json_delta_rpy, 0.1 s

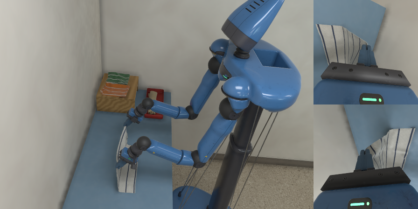R 607 -103 1050, 58 0 -81, -81 0 -58, 2. L 608 246 1050, 58 0 -82, 82 0 58, 2. Base. Camera 471 1289 2245, -3 -81 -59, -100 -3 9

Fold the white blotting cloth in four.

{"right": {"position": {"x": 7.7, "y": 0.1, "z": -8.1}, "rotation": {"roll": 0.0, "pitch": 0.3, "yaw": 0.2}, "grip": 0.00}, "left": {"position": {"x": 7.7, "y": -0.2, "z": -7.9}, "rotation": {"roll": 0.0, "pitch": 0.3, "yaw": 0.0}, "grip": 0.00}}
